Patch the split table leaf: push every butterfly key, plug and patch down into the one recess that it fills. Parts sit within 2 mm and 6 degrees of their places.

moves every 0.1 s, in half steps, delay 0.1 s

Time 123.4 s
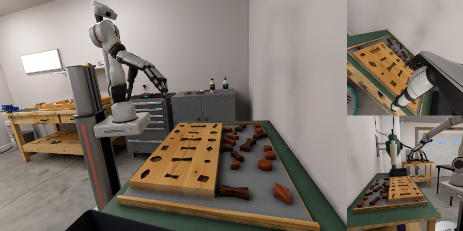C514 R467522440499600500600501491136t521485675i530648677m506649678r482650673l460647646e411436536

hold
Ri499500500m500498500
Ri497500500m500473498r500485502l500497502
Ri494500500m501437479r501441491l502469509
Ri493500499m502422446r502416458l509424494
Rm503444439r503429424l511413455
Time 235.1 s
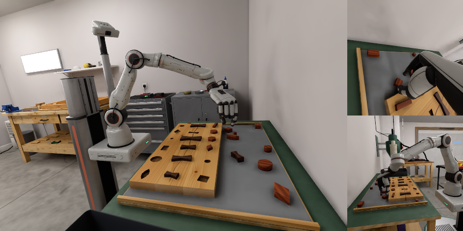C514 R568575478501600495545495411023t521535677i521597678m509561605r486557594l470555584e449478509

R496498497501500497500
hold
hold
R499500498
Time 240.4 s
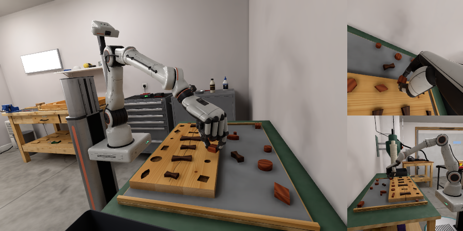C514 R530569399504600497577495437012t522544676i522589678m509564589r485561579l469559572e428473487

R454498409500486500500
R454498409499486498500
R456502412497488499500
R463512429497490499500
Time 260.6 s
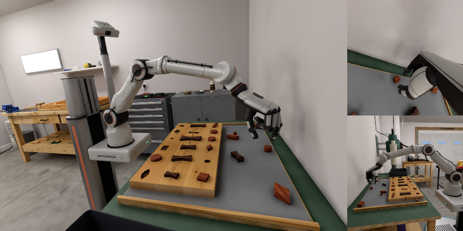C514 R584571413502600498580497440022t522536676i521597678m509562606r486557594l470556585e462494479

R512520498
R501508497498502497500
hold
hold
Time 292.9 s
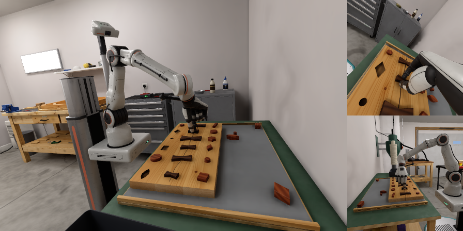C514 R519577470502600506545494589000t521553676i523581678m509564589r485561579l469560572e431473490

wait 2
Rt501505499i501494498
Rt501500500i500499500
Rt500499500i500501500
Rt500498500i500502500
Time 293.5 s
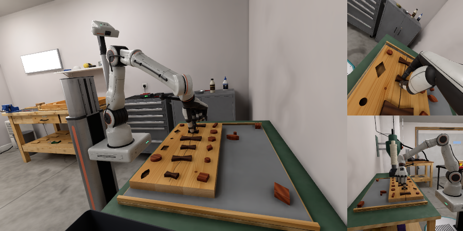C514 R519577470502600506545494589000t521552676i523581678m509564589r485561579l469560572e431473490

Rt500498500i500502500
Rt500497500i500502500
hold
Rt500497500
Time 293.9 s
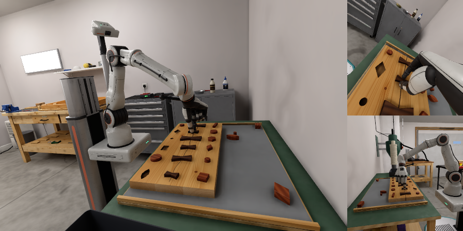C514 R519577470502600506545494589002t521550676i523584678m509564589r485561579l469560572e431473490

hold
hold
R498494501t500493500i499505500m500500503r501499502l500499502
R497484499t500486500i498511500m500496506r501500505l500497507
R495478496497500499500t500489501i499511500m500500508r501498505l500498504
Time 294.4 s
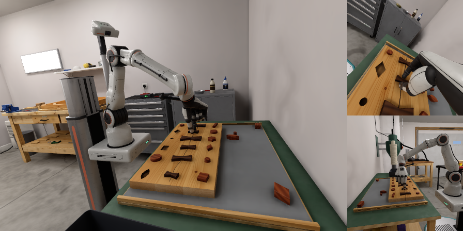C514 R519576470502600506545494589007t521547676i523585678m509564589r486561580l469559573e431473490

R492478486494500501500m500497508r500497509l501498507
R488484479490500506500t500499501m499500510l501499506
R485494474488500507500r499500505
R486504478490500506500m499502505r499500503l501499503
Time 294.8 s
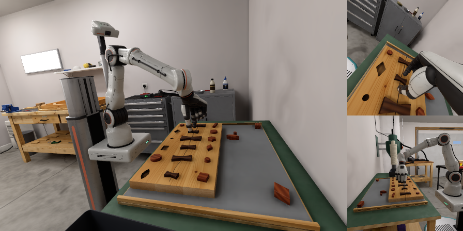C514 R517572466500600501545499589022t521536677i522597678m509560600r486557589l469556581e429472491

R490512487m500501502r500500503
R495512496497500502500l501500501
Rm500500501
hold
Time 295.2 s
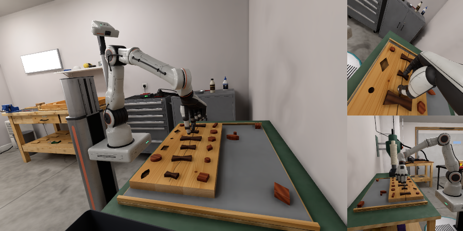C514 R515574463497600497545504589022t521536677i522597678m509562605r486557593l470555584e429472491

hold
Ri499499500
hold
Rt500501499
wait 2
R503494498
R512484498499504498500
R538478499501510497500
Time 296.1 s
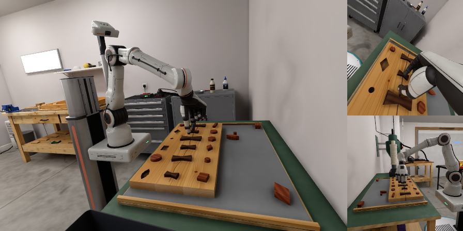C514 R516573463497600496545505589021t521537676i521597678m509561605r486558593l470556584e429472491

R562480500502516499500
R579490498503522498500
R588496497503526496500
R590498498503526496500
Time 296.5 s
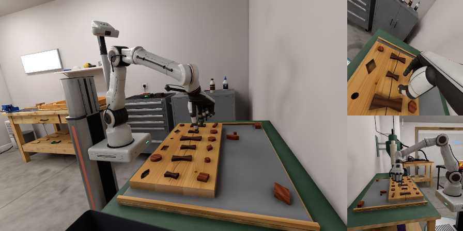C514 R528570463497600498555503584021t521537676i521596678m509561605r486558593l470556584e434474489

R593498499503526494500
R592498497502526492500i501500500
R592498497502526492500
R593500499502526492500
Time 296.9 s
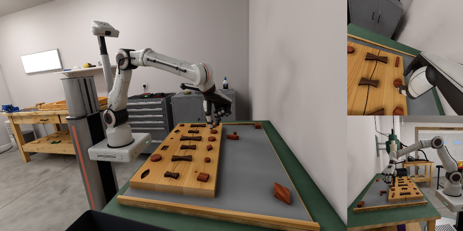C514 R548570462498600501570500571021t521537676i521597678m509561605r486558593l470556584e444479486

R589504499501526493500
R572514499500522491500i499499499
R552524499500516491500
R527526499i499500500
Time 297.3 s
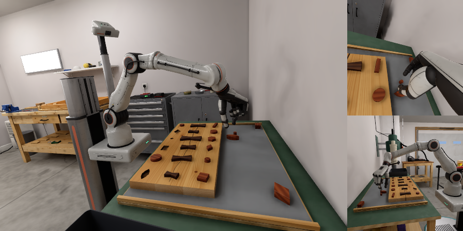C514 R567572462501600503582498558021t521537676i522596678m509562605r486558593l470556584e453485484

R509518500
R500508500
hold
Ri500499500
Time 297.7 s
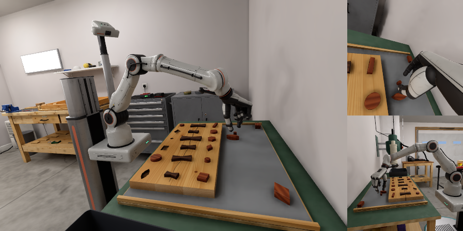C514 R571576462503600503584496555021t521537676i521597678m509562605r486558593l470556584e455486484

hold
hold
R497508499t500504501i500495500
R497518499500502500500i500494500
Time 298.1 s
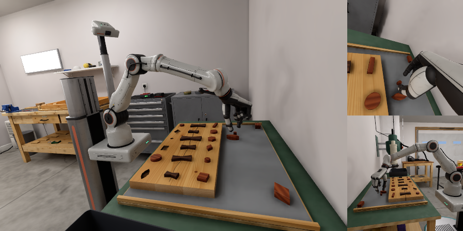C514 R571576462504600502584495555021t521537676i522596678m509562605r486558593l470556584e455486484

R497520499t500504500i500494500
R498516501t500503499i500497499
R497516499t500507498i500493498m500500498r500500498l500500499
R497516499t500504500i500497500m500500501r500499500l500500501
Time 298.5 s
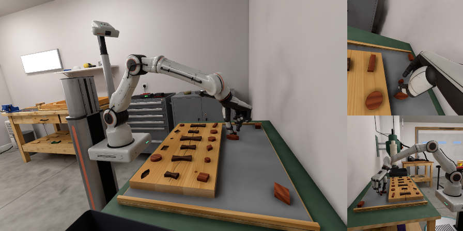C514 R571581462504600502584496554012t521542676i522590678m509562605r486558593l470556584e456487483

R498508501t500502500i500497500m500500499l500500499
Rt501505499i501494499m500500496r500500497l500501497
R498498501t500499500i499500500m500500501r500500501l501500500
Rt500503499i500498499m500500501r500501500l501500500
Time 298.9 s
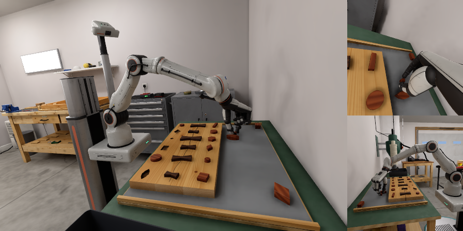C514 R571583462504600502584496554004t522548676i523584677m509562602r486557591l469556582e456487483

Rt500505499i500495499m500500498r500501497l501500498
Rt501510497i502490497m500500495r500500496
Rt501508498r500500496l501501496
Rt501509498i501492498m500500495r499500496l501501497
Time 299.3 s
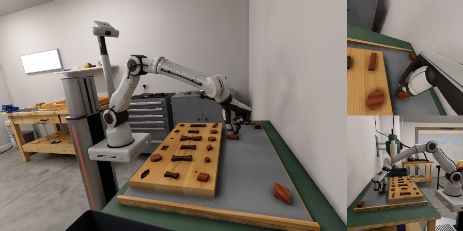C514 R571583462504600502584496554001t522550675i523582677m509562600r486557589l470556581e456487483

Rr499500496l501501497
Rm500500496r500501496l500500497
R497496499t501509498i502491498m500500496r500501496l500500497
R497484499m500500496r500501496l500501497
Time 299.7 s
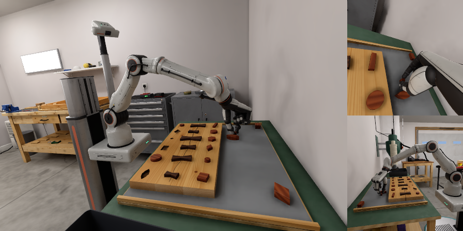C514 R571583462504600502584495554001t522550675i523582677m509562596r486558585l470557577e456487483

R496466500t501510497m500500496r499501496l500501497
R484446500t501511497i501490496m500501496
R467438498r500502498l500501498
R436450496
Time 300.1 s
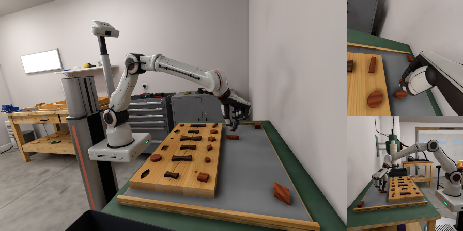C514 R569575461504600502584495554001t522550676i523582677m509563591r486559580l469558573e454485484

R410470495i501490497m500501499r500502499
R396488494
R393498493
R394502495502498503500
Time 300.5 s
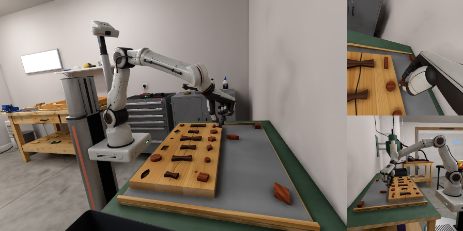C514 R550569460505600502584494554001t522550676i523582677m509564589r486560579l469559572e439476488

R394500495
R394500495
R394500495
R400500494
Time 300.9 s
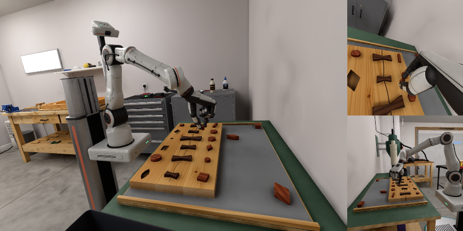C514 R527569459506600502584494554001t522550676i523582677m509564589r486561579l469559572e425470494

R405500493
R413502496
R422502495
R429502496
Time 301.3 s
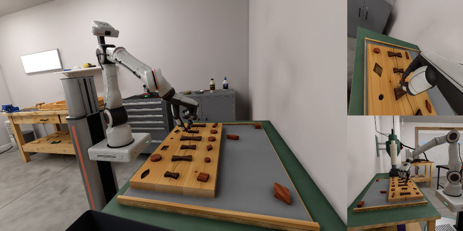C514 R507569458506600503584494554001t522550676i523582677m509564589r486561579l469559572e413468502

R436502496
R445506496
R454510496
R464516497
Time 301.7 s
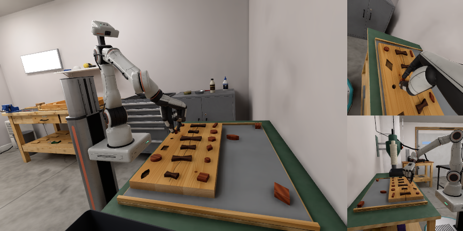C514 R494570457505600503584494554001t522550676i523582677m509564589r486561579l469559572e407467507

R477518499
R486520499
R495516498
R500508500501500502500
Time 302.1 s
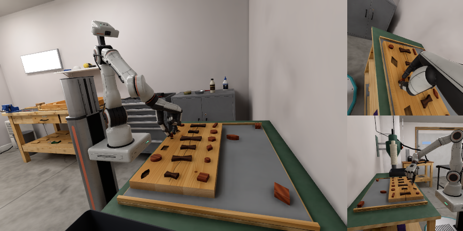C514 R489574456504600503584495554001t522550676i523582677m509564589r486561579l469559572e407467508

hold
hold
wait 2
R500502500
R500506500
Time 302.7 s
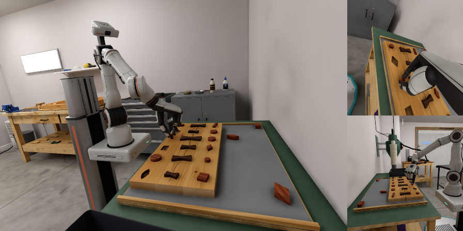C514 R490574456503600503584495554001t522550676i523582677m509564589r486561579l469559572e407467507

R501506502
R500506500
R500506500
R498506501
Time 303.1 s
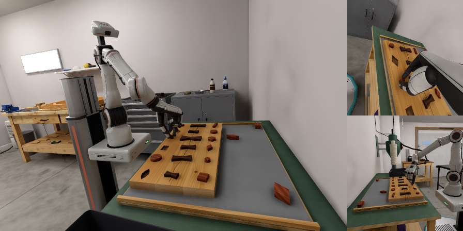C514 R490576456503600503584495554001t522550676i523582677m509564589r486561579l469559572e408467506

hold
hold
R500500500
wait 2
Rt501508498i501492498
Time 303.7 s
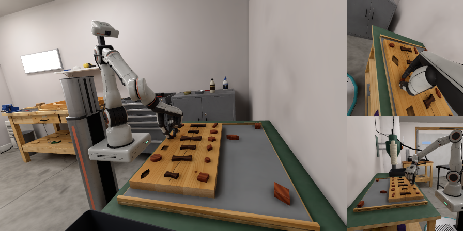C514 R490577456503600503584495554001t522550676i523582677m509564589r486561579l469559572e408467506

Rt500503499i500497499
Rt500499500i500501500
Rt500498500i500501500
Rt500498500i500502500
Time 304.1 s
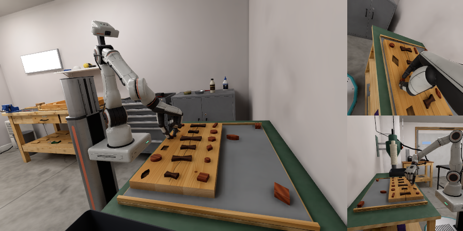C514 R490577456503600503584495554003t521549676i522583678m510564589r486561579l469559572e408467506

Rt500498500i499502500
Rt500494500i499506500m500499502r500499502l500499502
Rt500489501i499508500m500500503r500496504
Rt500488501i499507500m500498510r500498509l501497507
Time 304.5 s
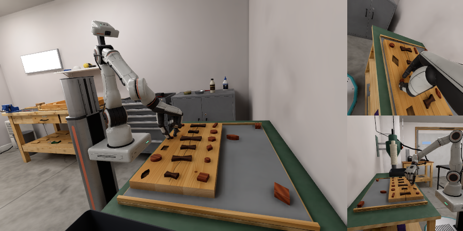C514 R490577456503600503584495554008t521546676i522588678m510563590r486560581l469559573e408467506

Rt500490501i500505500m499499506r500499506l501499505
Rt500492500i500502500m499499510r500500504l502497505
Rm499500507r500500503l501498504
R497500499t500494501i500502500m500500507l501498504
